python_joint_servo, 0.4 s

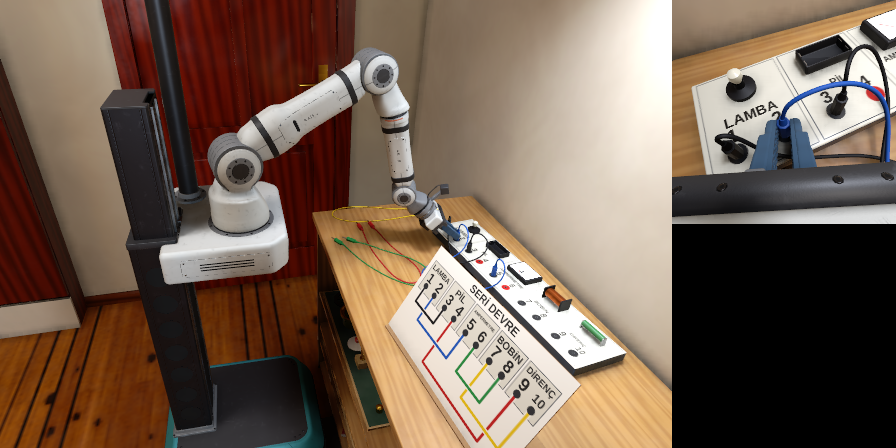R joints -11 57 109 29 -38 -8, 697 56 52, 75 -16 -64, -21 -98 -1, 12. Torso joints 573. Base. Camera 85 -1037 817, 18 83 -53, 98 -20 2
arm.servo_j([-0.192, 1.003, 1.909, 0.507, -0.669, -0.136])
arm.gripper.move(0.012)
torso.move(0.573)
base.move(0.000, 0.000, 0.000)

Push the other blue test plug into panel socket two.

arm.servo_j([-0.192, 1.003, 1.905, 0.514, -0.657, -0.145])
arm.gripper.move(0.032)
